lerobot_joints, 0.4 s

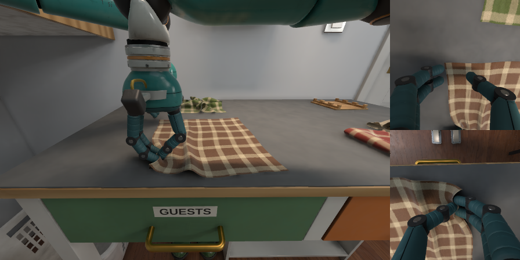R joints 103 27 -75 98 81 -87 1, 413 68 192, 0 2 -100, -4 100 2, 0, tips 0 -5 141, 12 6 144, -12 7 144. L joints 104 40 -75 66 -92 86 -41, 613 97 212, 1 0 -100, 0 -100 0, 38, tips 0 28 146, 12 -27 147, -12 -27 146. Torso joints 406. Base. Head 0 25. Camera 191 0 345, 91 0 -42, 0 -100 0
{"right_j1.pos": 103.2, "right_j2.pos": 26.6, "right_j3.pos": -75.2, "right_j4.pos": 97.9, "right_j5.pos": 81.3, "right_j6.pos": -87.3, "right_j7.pos": 0.9, "right_grip.pos": 0, "right_thumb_x.pos": 0.0, "right_thumb_y.pos": -4.5, "right_thumb_z.pos": 141.0, "right_index_x.pos": 11.5, "right_index_y.pos": 5.9, "right_index_z.pos": 143.9, "right_middle_x.pos": -11.5, "right_middle_y.pos": 6.9, "right_middle_z.pos": 144.0, "left_j1.pos": 104.4, "left_j2.pos": 39.6, "left_j3.pos": -74.6, "left_j4.pos": 66.5, "left_j5.pos": -92.1, "left_j6.pos": 85.8, "left_j7.pos": -40.8, "left_grip.pos": 30, "left_thumb_x.pos": 0.0, "left_thumb_y.pos": 28.0, "left_thumb_z.pos": 145.5, "left_index_x.pos": 11.5, "left_index_y.pos": -26.9, "left_index_z.pos": 146.5, "left_middle_x.pos": -11.5, "left_middle_y.pos": -27.1, "left_middle_z.pos": 146.5, "t1.pos": 406.3, "forward.pos": 0.0, "left.pos": 0.0, "turn_left.pos": 0.0, "pan.pos": 0.0, "tilt.pos": 25.0}

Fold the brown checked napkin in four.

{"right_j1.pos": 103.4, "right_j2.pos": 26.8, "right_j3.pos": -74.9, "right_j4.pos": 98.1, "right_j5.pos": 81.6, "right_j6.pos": -87.6, "right_j7.pos": 0.9, "right_grip.pos": 0, "right_thumb_x.pos": 0.0, "right_thumb_y.pos": 10.5, "right_thumb_z.pos": 133.0, "right_index_x.pos": 11.5, "right_index_y.pos": -8.1, "right_index_z.pos": 138.2, "right_middle_x.pos": -11.5, "right_middle_y.pos": -7.0, "right_middle_z.pos": 138.0, "left_j1.pos": 104.0, "left_j2.pos": 39.8, "left_j3.pos": -74.7, "left_j4.pos": 66.5, "left_j5.pos": -92.3, "left_j6.pos": 85.5, "left_j7.pos": -41.0, "left_grip.pos": 30, "left_thumb_x.pos": 0.0, "left_thumb_y.pos": 28.2, "left_thumb_z.pos": 145.5, "left_index_x.pos": 11.5, "left_index_y.pos": -27.1, "left_index_z.pos": 146.5, "left_middle_x.pos": -11.5, "left_middle_y.pos": -27.2, "left_middle_z.pos": 146.4, "t1.pos": 406.3, "forward.pos": 0.0, "left.pos": 0.0, "turn_left.pos": 0.0, "pan.pos": 0.1, "tilt.pos": 24.9}
